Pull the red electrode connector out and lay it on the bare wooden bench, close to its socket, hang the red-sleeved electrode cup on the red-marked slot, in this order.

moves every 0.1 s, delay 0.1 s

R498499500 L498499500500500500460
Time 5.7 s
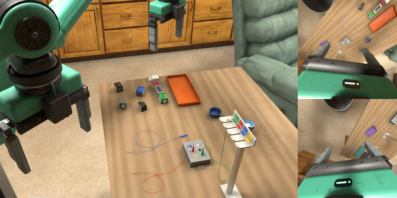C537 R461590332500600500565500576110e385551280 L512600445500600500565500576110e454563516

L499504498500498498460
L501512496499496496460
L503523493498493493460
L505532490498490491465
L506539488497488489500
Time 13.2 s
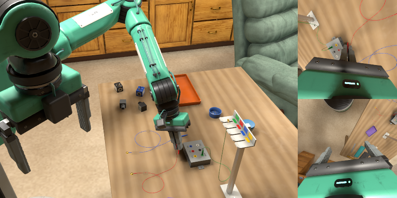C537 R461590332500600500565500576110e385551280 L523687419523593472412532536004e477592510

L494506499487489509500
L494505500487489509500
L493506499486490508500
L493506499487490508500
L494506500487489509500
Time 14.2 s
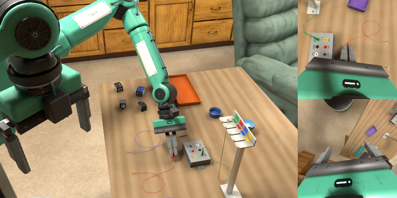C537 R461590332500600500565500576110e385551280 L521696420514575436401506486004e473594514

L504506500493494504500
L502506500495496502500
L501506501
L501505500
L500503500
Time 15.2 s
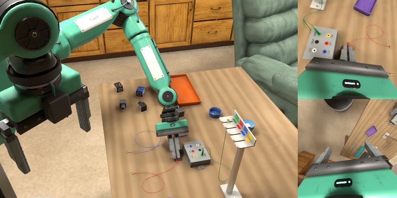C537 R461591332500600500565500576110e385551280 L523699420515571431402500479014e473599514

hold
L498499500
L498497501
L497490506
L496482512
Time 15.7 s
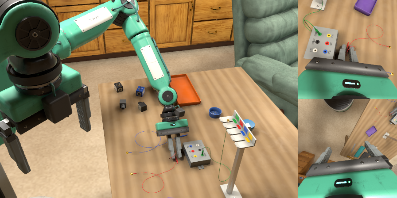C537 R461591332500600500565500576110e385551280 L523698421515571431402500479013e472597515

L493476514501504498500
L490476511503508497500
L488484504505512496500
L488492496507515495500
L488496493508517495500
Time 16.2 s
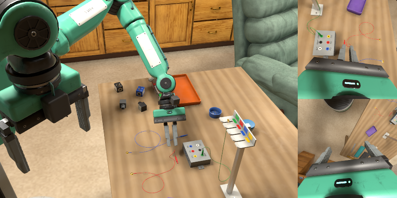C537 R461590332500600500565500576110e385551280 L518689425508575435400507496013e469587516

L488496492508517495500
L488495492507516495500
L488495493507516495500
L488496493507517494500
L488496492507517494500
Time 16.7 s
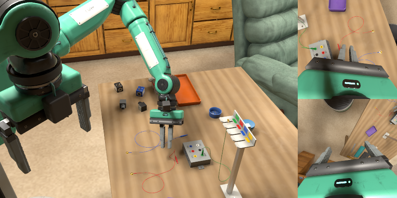C537 R461590332500600500565500576110e385551280 L512687420497583445406515529013e472587514

L488497492507516494500
L487498493508516495507
L487498492508517495500
L488499492507517495500
L488501492507516495500
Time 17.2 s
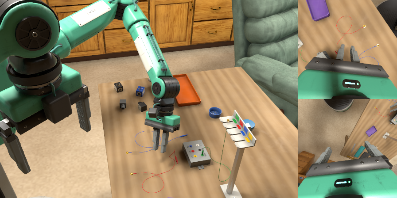C537 R461590332500600500565500576110e385551280 L506687416490591459422518559020e475594512

L488502492507516494500
L488502492507516494500
L488503493508517495500
L488504493508516495500
L488505492507516495500
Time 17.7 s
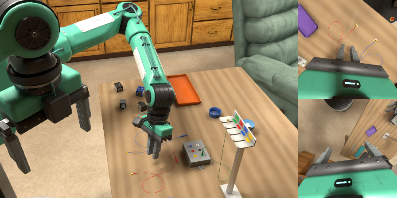C537 R461590332500600500565500576110e385551280 L500689412489596476446514583020e478610510

L488506492507517494500
L487506492507517494500
L487505492507516495500e508533483
L488505493508516495500
L488505493507516495500
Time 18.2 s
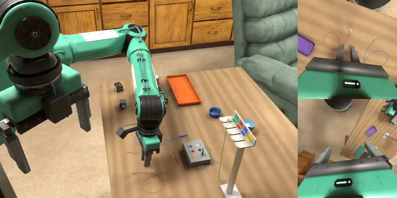C537 R461590332500600500565500576110e385551280 L494692408494599492476506597020e482628503

L489505493506514495500
L492503495505511496500
L493502496504508497500
hold
L498500499501501500500
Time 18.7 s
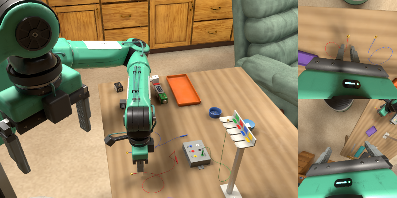C537 R461590332500600500565500576110e385551280 L490694405500600500494500600020e484636497

L499499500
hold
L498500500
L497507500500499499500
L496513500499499499500
L497513500499499499500
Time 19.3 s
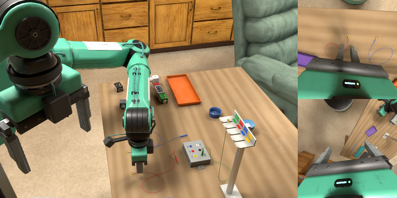C537 R461590332500600500565500576110e385551280 L489697405500600501493499600020e484638497

L498510500
L498508500500499500500
L498507500
hold
L498503500500500500480
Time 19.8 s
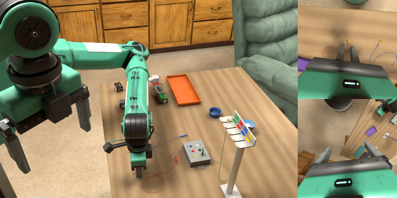C537 R461590332500600500565500576110e385551280 L489701405500600500492500600020e483639497

hold
hold
hold
L499502502
L499495502
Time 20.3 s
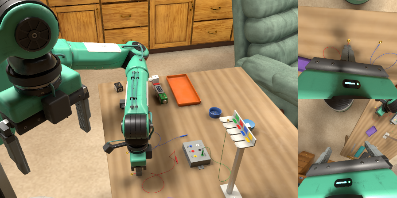C537 R461591332500600500565500576110e385551280 L489701404500600499492501600001e483639497

L499487501
L499481500
L498481500
L499487500
hold
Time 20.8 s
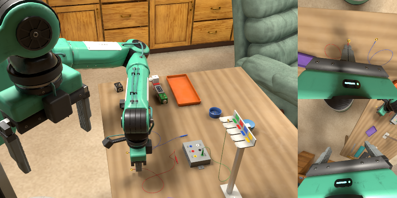C537 R461590332500600500565500576110e385551280 L489694405500600500492500600000e484636497

hold
hold
hold
L500496498500504500500
L503493496500508501500
L507490494501512501500
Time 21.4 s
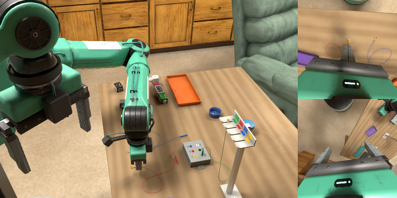C537 R461590332500600500565500576110e385551280 L490693404500600500496500600001e485637497

L509488493501516501500
L509486492500518501500
L509485491500518502500
L509485492501518502500
L509486492501519502500
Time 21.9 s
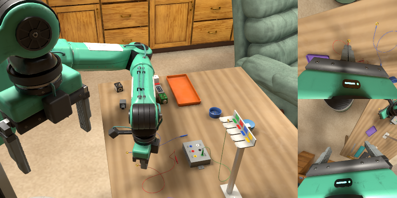C537 R461590332500600500565500576110e385551280 L495687400497600501527500596001e488638491

L509486491501519502500
L508485491502518503500
L508485492503518503500
L508486493503518503500e511497482
L507486492503518503500e513488484
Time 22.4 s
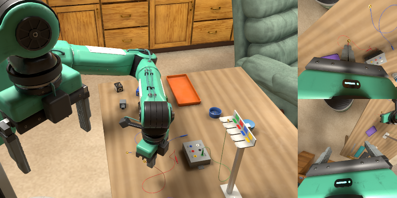C537 R461590332500600500565500576110e385551280 L501679396493600506558499581001e493639482

L507485493503518503500e514483484
L507486493504518504500e514483483
L507486493504518504500e513484482
L507486493505518503500e513482481
L507487494505518503500e512481481
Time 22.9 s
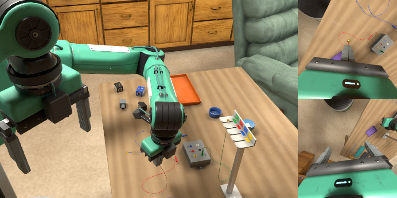C537 R461590332500600500565500576110e385551280 L505673392490598515582499557001e500630474

L506486494506517503500e512479480
L506486494507517502500e511479480
L506486495507518502500e510479479
L506487495507517502500e509477479
L506487495508517501500e508478480
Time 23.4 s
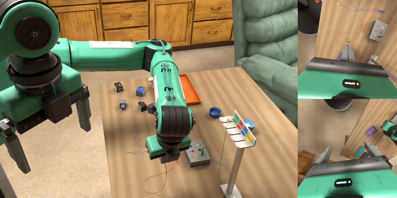C537 R461591332500600500565500576110e385551280 L509666389493595530597499526001e506618464

L506487496508517501500e507475480
L505488496508516501500e506474479
L506487496509516500500e505475480
L506487496509517499500e503472480
L505488497509516498500e502471480
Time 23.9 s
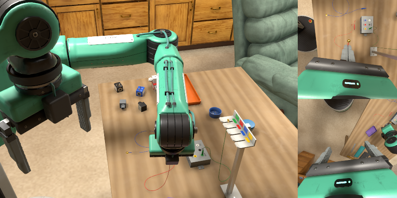C537 R461590332500600500565500576110e385550280 L514660387503589545600499494001e509603454

L506487497510516498500e501472480
L506487497510516498500e499469480
L506488498509516497500e497468480
L507487498509516496500e496470481
L507487498509515495500e497479484
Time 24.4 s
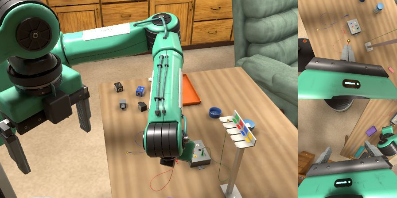C537 R461591332500600500565500576110e385551281 L518654386523579556593499464001e508586444

L506489498510515495500
L506489498510515494500
L507489499509515494500
L507488499509515493500
L507488499508515492500
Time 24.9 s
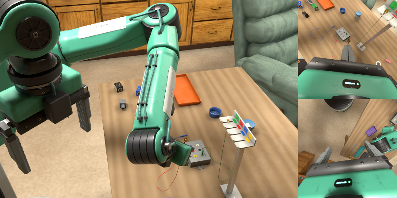C537 R461591332500600500565500576110e385551280 L523649385547565559579499438000e507581439

L507489499508515492500
L508489499508515491500
L509489498508514490500
L509488498507514490500
L508489499507514490500e497489499
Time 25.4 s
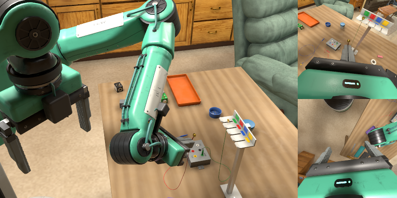C537 R461590332500600500565500576110e385551280 L528643385572547551558499419000e505577439

L508489499506514489500
L509489498506514488500
L509488498505514488500
L508489498505513489500
L508490499504512490500
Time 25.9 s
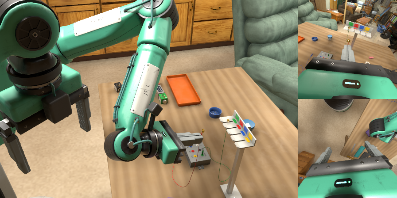C537 R461591332500600500565500576110e385550280 L533638384591525533534499406001e504571440

L506492499504510492500
L503493499503507494500
L500496499
hold
L499499500
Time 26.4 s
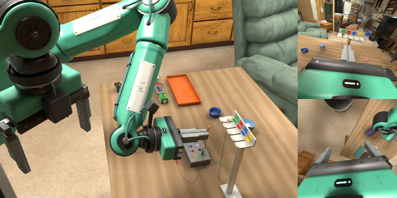C537 R461590332500600500565500576110e385550280 L536635383597514521521501402000e503570442

hold
hold
hold
hold
hold
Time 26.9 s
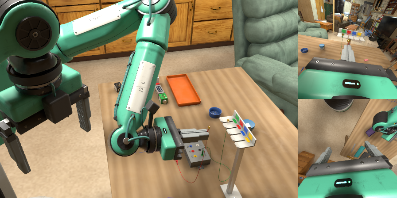C537 R461590332500600500565500576110e385550280 L536635383597514521522501402001e503570442

hold
hold
hold
hold
hold
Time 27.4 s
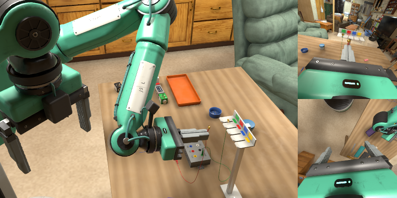C537 R461590332500600500565500576110e385550280 L536635383597514521522501402001e503570442

hold
hold
hold
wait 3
L509500501e502506506
L519501503e505515517
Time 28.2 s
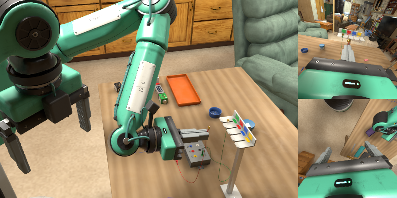C537 R461590332500600500565500576110e385551280 L537635383597514521521501402001e503571443

L522502505e505518518
L520502505e505518518
L515501503e504518515
L513500503e503517513
L512500503e503518513
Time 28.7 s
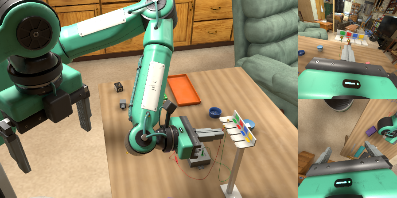C537 R461591332500600500565500576110e385551280 L548637385597514521521500402001e505580452

L511500503e503518512
L508502502e502514508
L503503501e502511503
hold
hold
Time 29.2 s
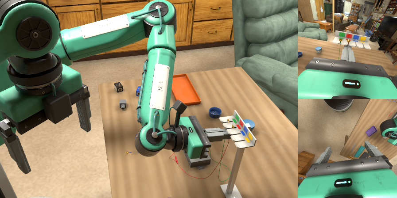C537 R461590332500600500565500576110e385550280 L553638387597513521521500402000e506587457

hold
hold
hold
L498501500500500501512
hold
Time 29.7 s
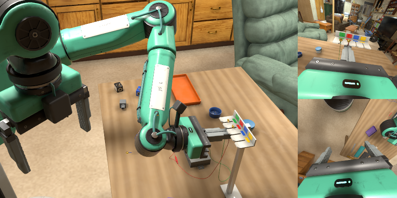C537 R461590332500600500565500576110e385550280 L553638387597513521521500402000e506587457

hold
hold
L497498499
L491498498e501506498
L484499497e502511499
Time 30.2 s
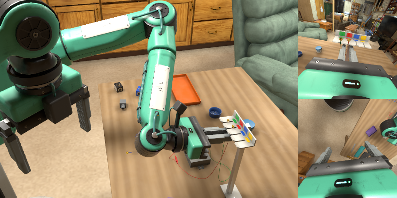C537 R461590332500600500565500576110e385550280 L552638386597514521521500402012e506588457

L480498496e502509496
L478496496
L474495495
L472493494499500499537
L475494495e501491484
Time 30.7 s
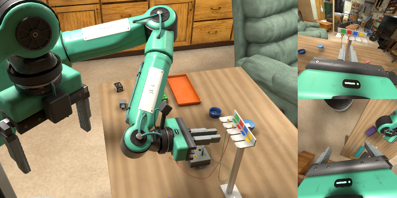C537 R461590332500600500565500576110e385551281 L541637384597514521521500402013e507589453

L481495496500500500500e498478479
L489496497e498481485
Le499493493
hold
L499499501
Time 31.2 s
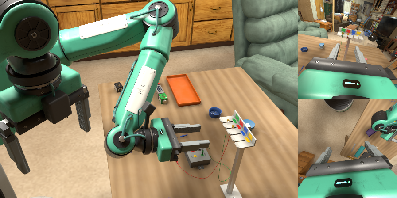C537 R461590332500600500565500576110e385551280 L534636382597514521521500402049e507583448

hold
hold
hold
hold
hold
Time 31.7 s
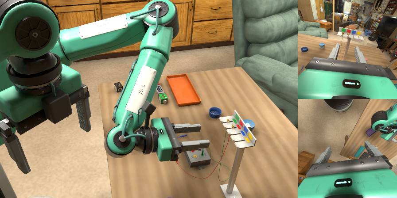C537 R461590332500600500565500576110e385551280 L534636383597514521521500402049e507583448

hold
hold
hold
hold
hold
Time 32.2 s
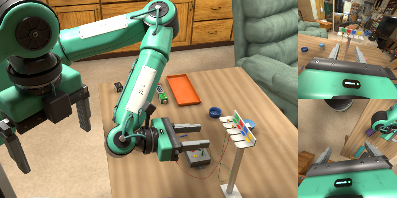C537 R461590332500600500565500576110e385551280 L534636383597514521521500402049e507583448

hold
hold
hold
hold
hold
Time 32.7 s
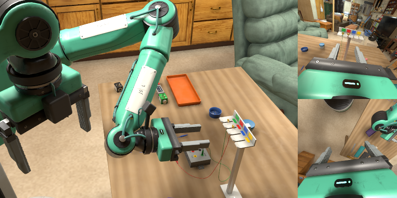C537 R461590332500600500565500576110e385551280 L534636383597514521521500402049e507583448

done
